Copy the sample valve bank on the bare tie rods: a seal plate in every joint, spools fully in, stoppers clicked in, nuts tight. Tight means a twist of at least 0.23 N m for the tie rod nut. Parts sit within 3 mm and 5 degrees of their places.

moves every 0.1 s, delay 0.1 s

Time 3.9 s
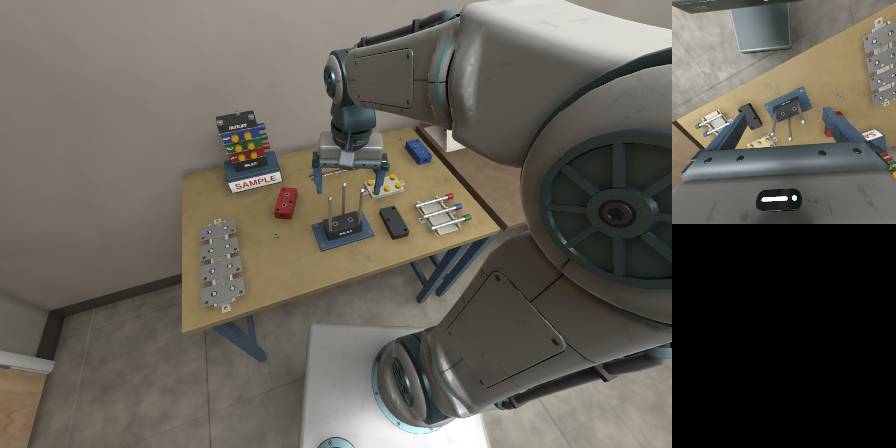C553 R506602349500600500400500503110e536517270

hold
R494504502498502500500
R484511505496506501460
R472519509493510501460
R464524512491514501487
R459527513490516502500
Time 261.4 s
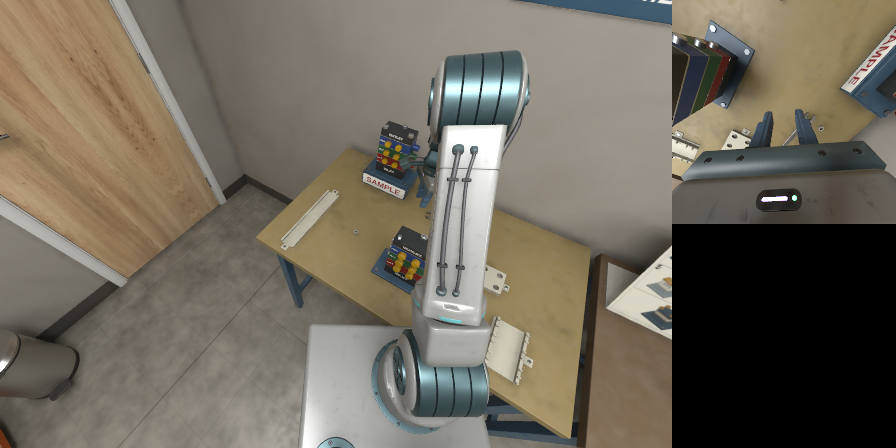C553 R569659392500600500486500599031e542543331

R527525525500465500500
R527525526501465500500
R527525526501465500500
R528525525501465500500
R528525525500465500500
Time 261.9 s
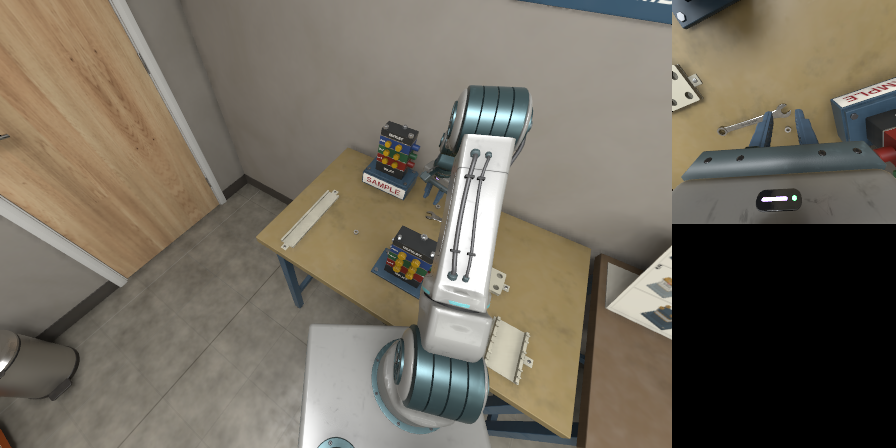C553 R583672405500600500431500572031e557558342

R527524525500466499500
R526524524501467499500
R523521521501471500500
R520518518501475500500
R515513514501482500500
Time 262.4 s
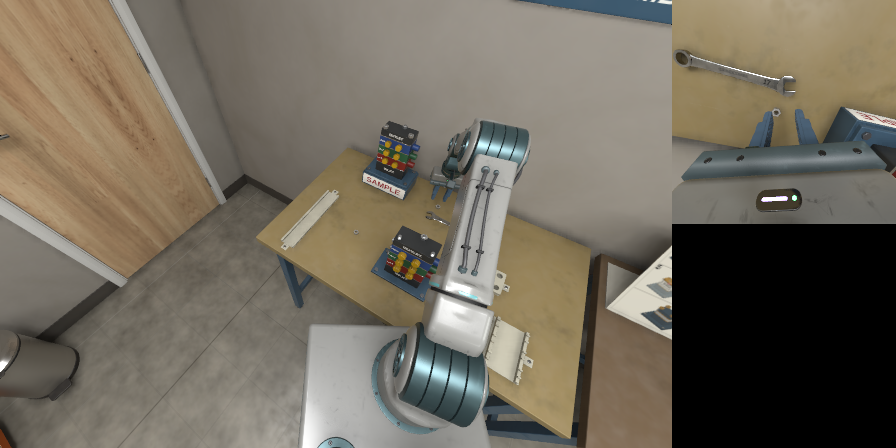C553 R597685417500600500402500521031e571577348

R509509509500488500500
R505504504500494500500
hold
hold
hold
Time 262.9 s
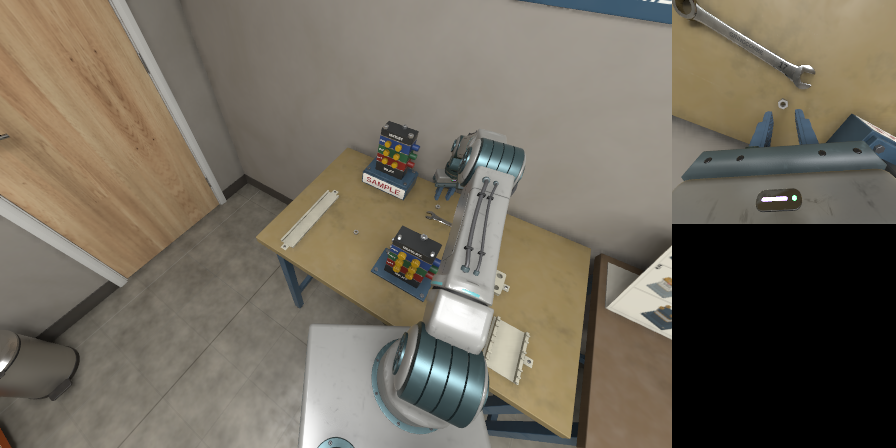C553 R601689421499600499400499502031e574586350

hold
hold
R499499501
hold
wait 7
R501510499
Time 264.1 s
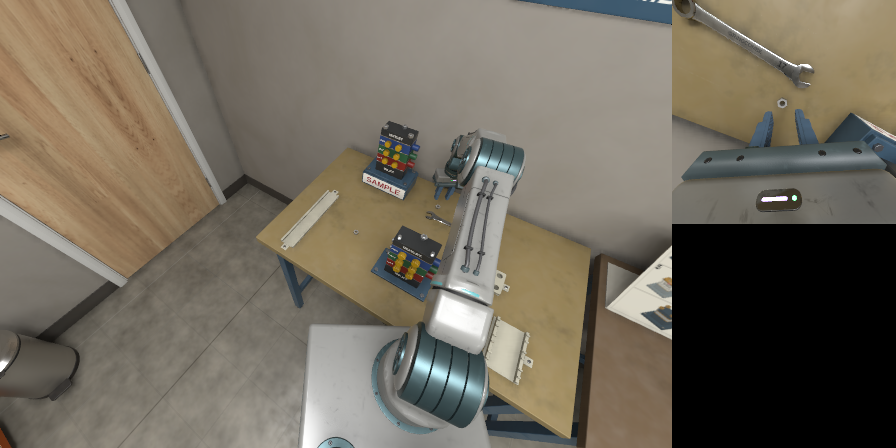C553 R601689422500600500400500502031e574586350

R501520498
R501526498
R501524499
R501519499
R501514499
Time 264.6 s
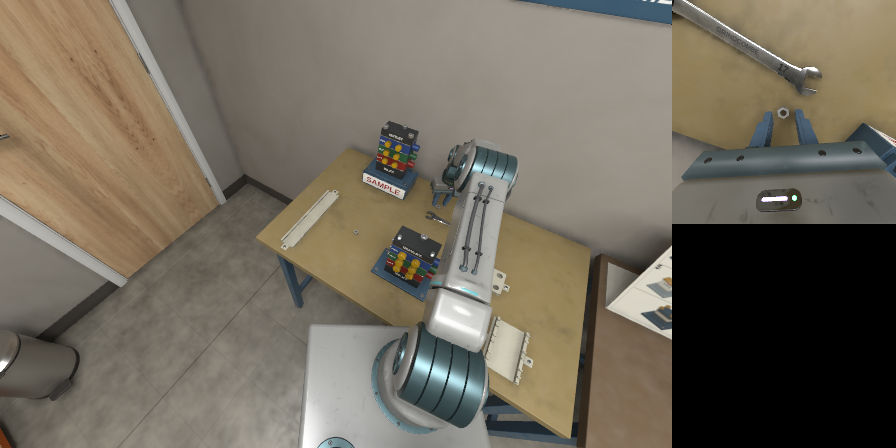C553 R601699421500600500400500502031e575592351

R500508500
hold
hold
R500499500500499500469
hold
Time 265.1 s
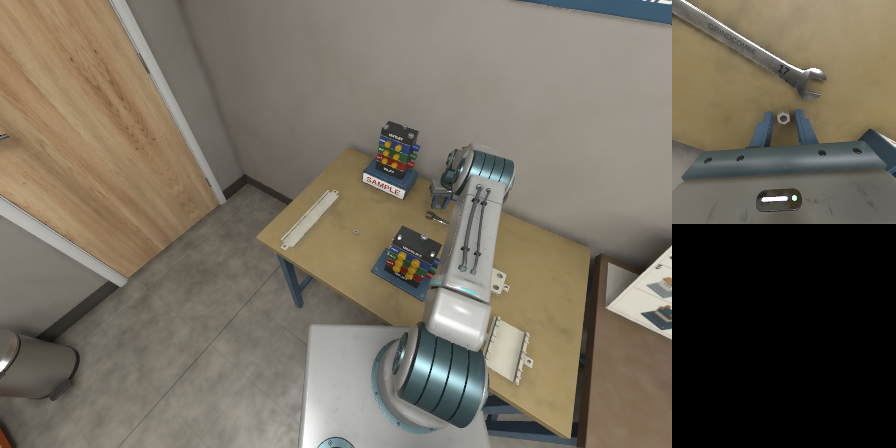C553 R601702421500600500400500502030e575595352

hold
hold
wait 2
R498488498500497499500
R495477494500493499500
R489473487501483500500
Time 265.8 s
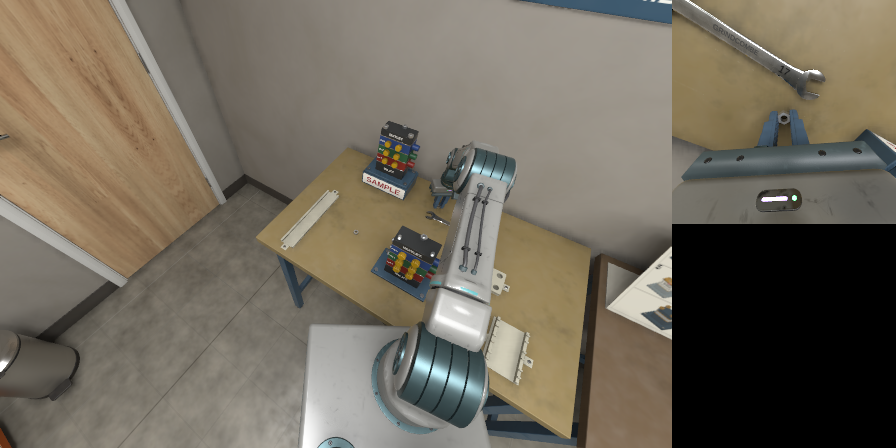C553 R601699420500600500400500498016e575593351

R483477479500473501500
R481478476500467500500
R480477475500466500500
R480477475499466500500
R481476476499466500500
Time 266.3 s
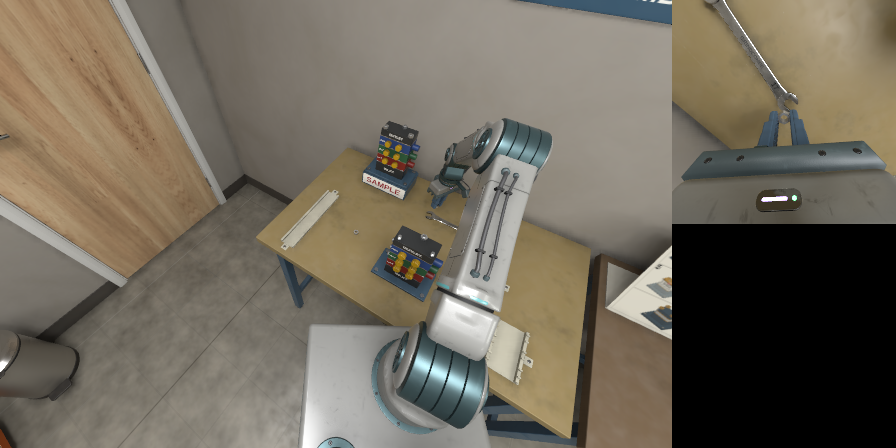C553 R592686410500600501413500450016e575573345

R481476477499467500500
R480476477500467500500
R481476477500467500500
R481475477500466500500
R481475477499466500500
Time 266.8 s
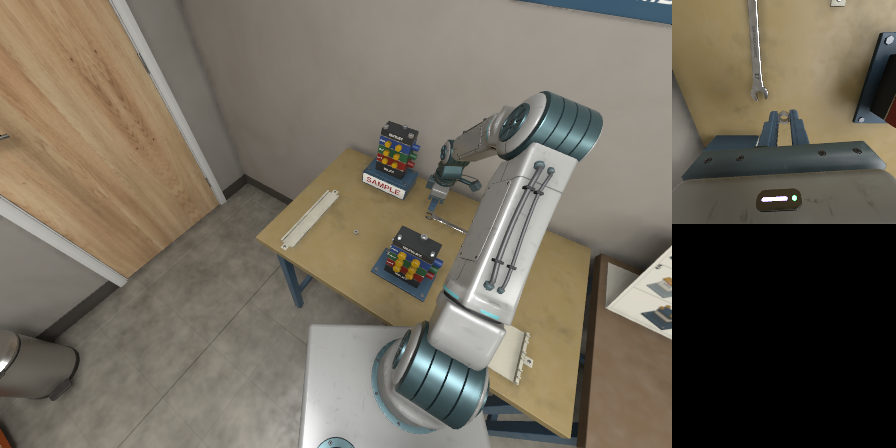C553 R582674398500600501457501410016e575557334

R481476477499466500500
R481476477499467500500
R481476477500467500500
R481476477500467500500
R481476477499466500500
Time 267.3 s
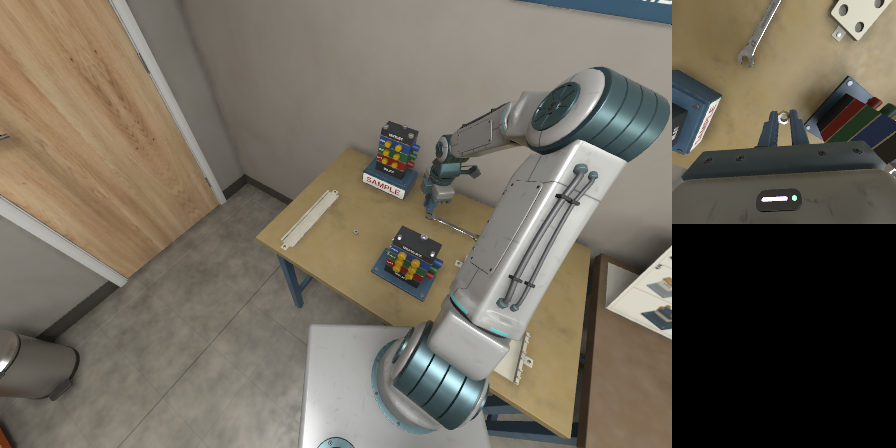C553 R573661386500600501516501401016e574544322

R481476477499466500500
R481477477499467500500
R480478476500467501500e500484473
R480478476500467501500
R480479475499466500500
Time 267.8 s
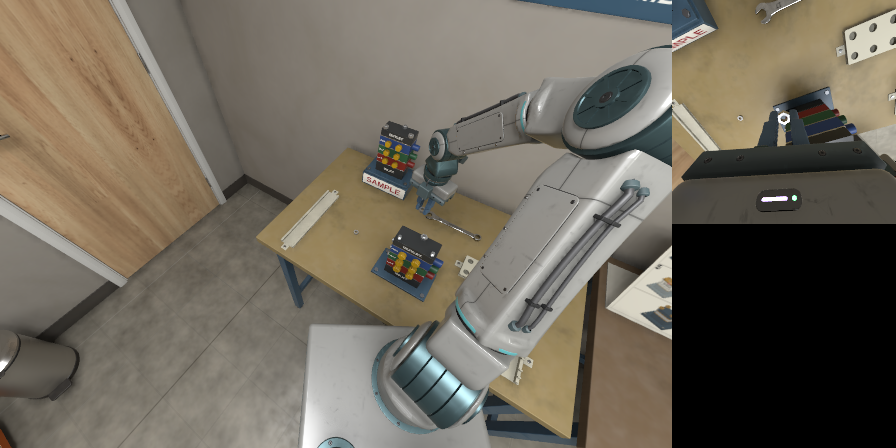C553 R563649374500600501570500428016e573534308

R479480475499466500500
R478482474499466500500
R479484474500467500500
R478488473500467500500
R478494473499468501500e499494480
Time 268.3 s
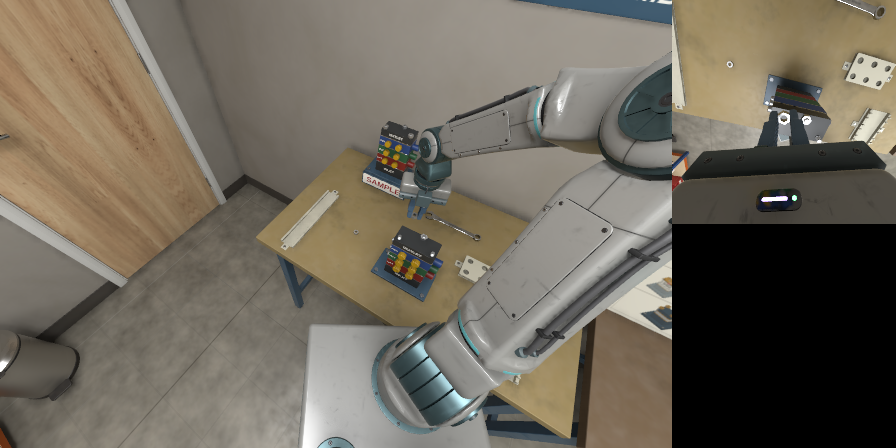C553 R552639361501600501598499480016e568527295

R481502477499472501500e513502489
R486509482499477501500e525509498
R491511489500483500500e527512504
R494510494500488500500e523512506
R497506497500494500500e514507505
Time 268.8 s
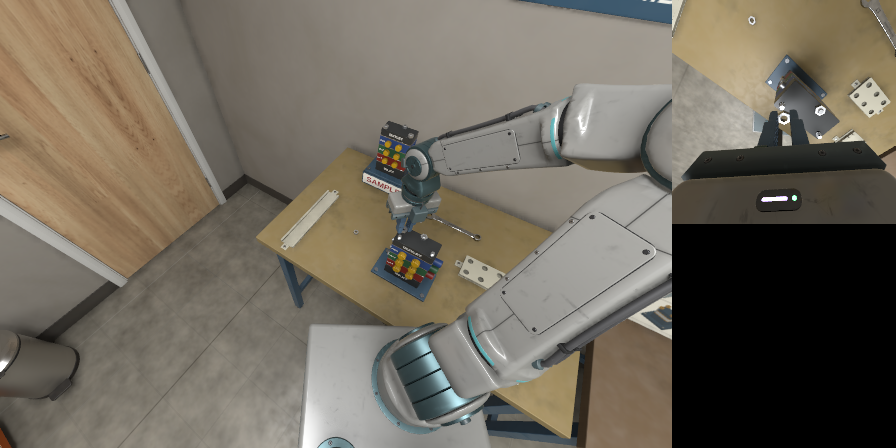C553 R544641352500600500598500521016e574528290

Re505503502
hold
R500500500500500500500
hold
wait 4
R500507502501500501500
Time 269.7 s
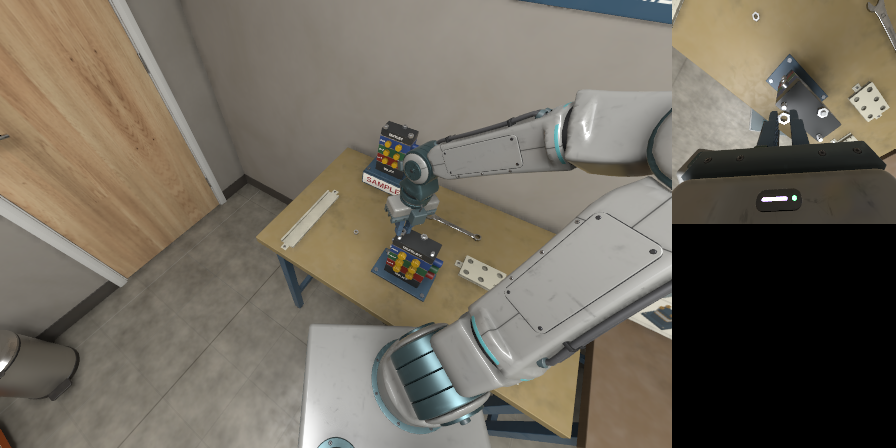C553 R543643351500600500597500526016e578529291

R500513504
R500514503
R500511502501500500500
R500509499
R500507500
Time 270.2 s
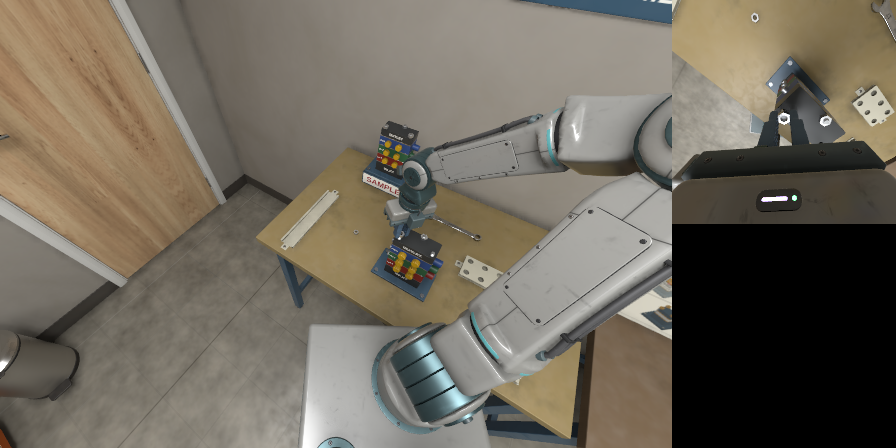C553 R543648352499600501597501526016e579531295

hold
R500501501
hold
hold
R500501501500516500500
R500501500500534500500
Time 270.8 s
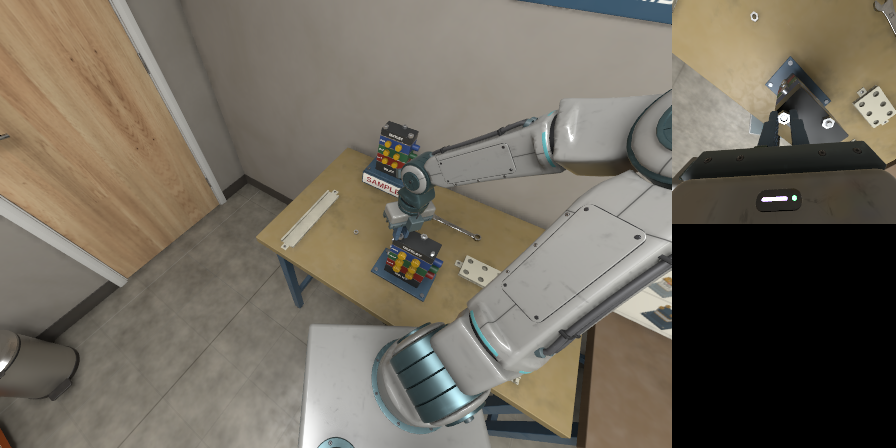C553 R543650352499600501597501526016e579532297

R501501500500549500500
R501501500500557500500
R501501500500561500500
R500501500500561500500
R500501500500561499500
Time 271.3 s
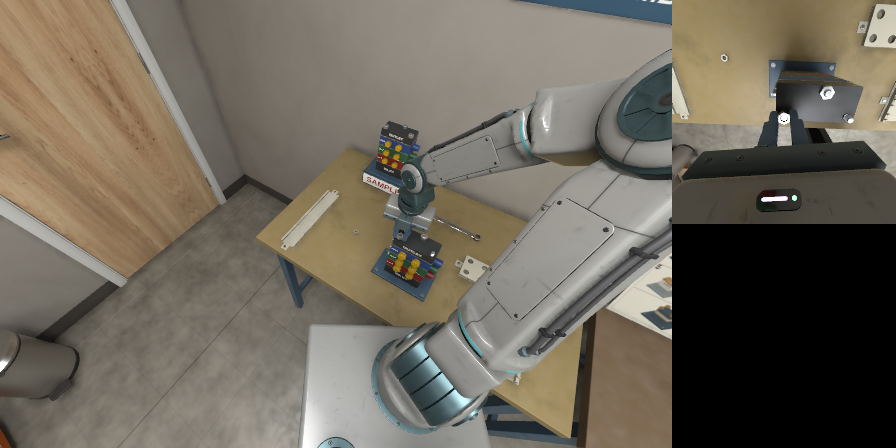C553 R543650352500600501584501446016e567527296

R500501500500561499500
R500501500500561500500
R500500500500561500500
R500500501500561500500
R500500501500561500500
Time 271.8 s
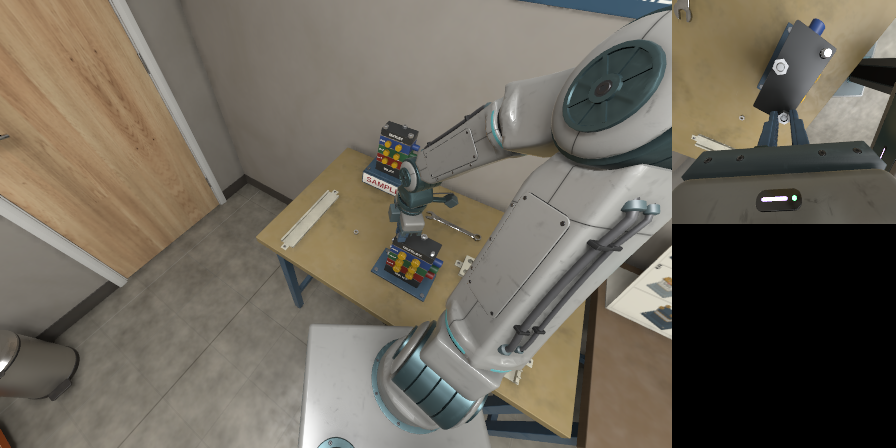C553 R544650352501600500503500400016e556524296

R500500501500561500500
R500500501500561500500
R500500501500561500500
R500500501500560500500
R500500501500560500500
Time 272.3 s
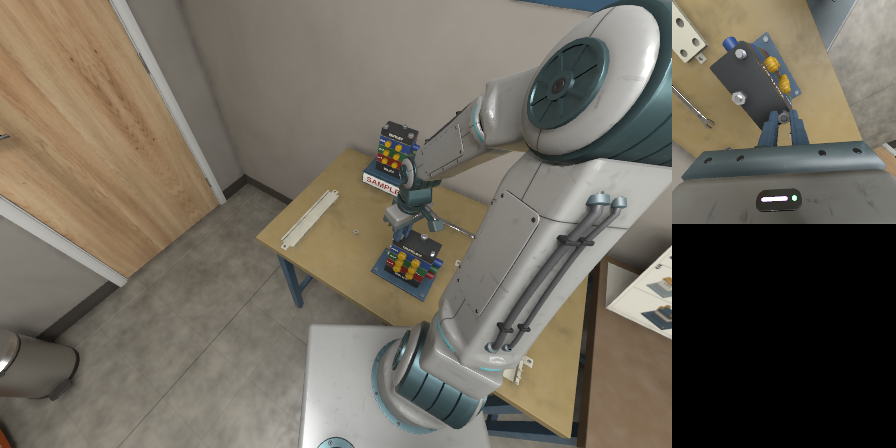C553 R544650352501600498408500460016e550523297

R500500501501561500500
R500500501500561500500
R500500501500560500500
R500500501500560500500
R500500501500561500500
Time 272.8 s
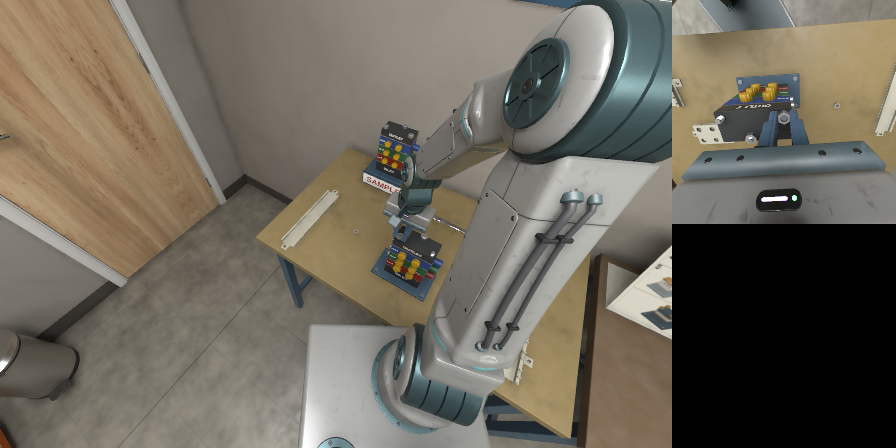C553 R543650352499600498421500562016e545522297

R500500501500561500500
R500500501500561500500e496499499
R500500501500560500500
R500499501500560500500
R500499501500561500500
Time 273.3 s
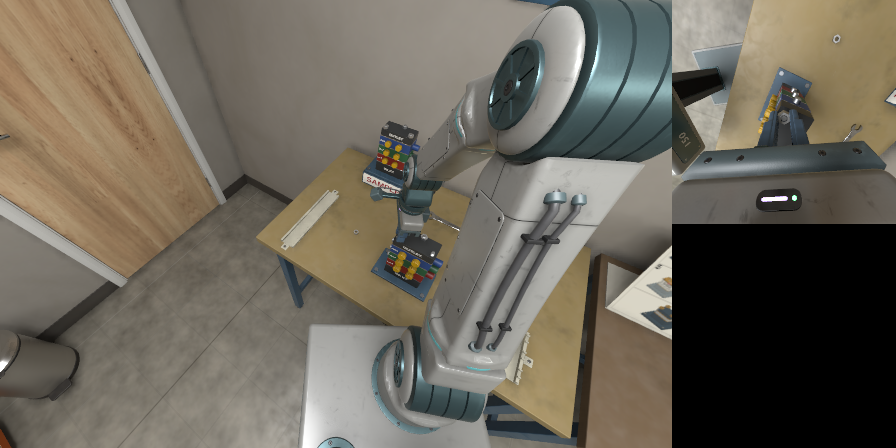C553 R543650352498600500518501598016e542522297

R500499501500561500500
R500499501500560500500
R500499501500558500500
R500499501500544500500
R500499501500529500500
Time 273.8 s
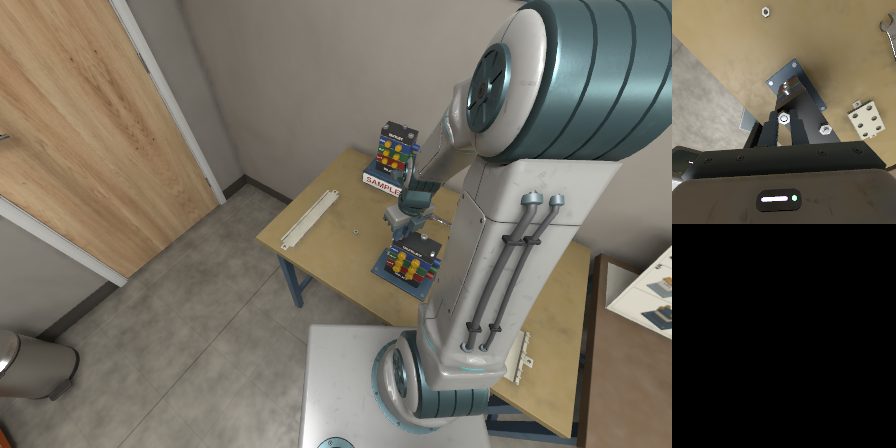C553 R543650352499600501595500532016e537522297

R500499501500521500500
R500499501500519501500e493500500
R500500501500518501500
R500500501500518500500
R500500500500520500500
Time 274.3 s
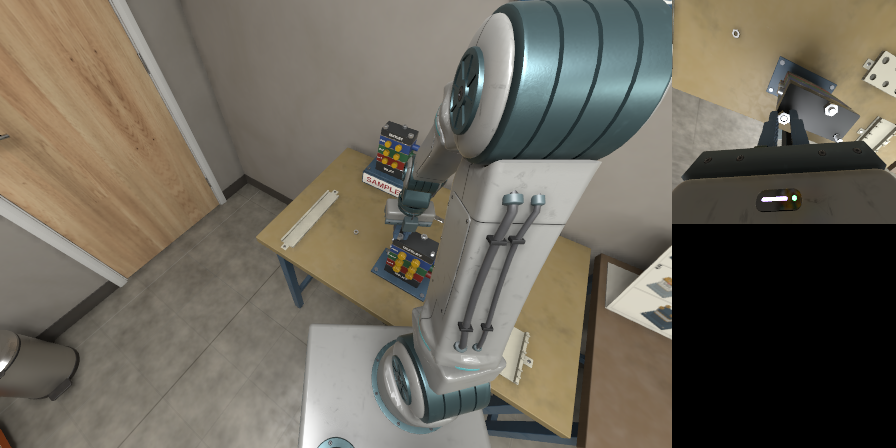C553 R544650352500600502599500490016e533522297

R499500500500523500500
R499500500500523500510
R499500501500515500508e468508505
hold
hold
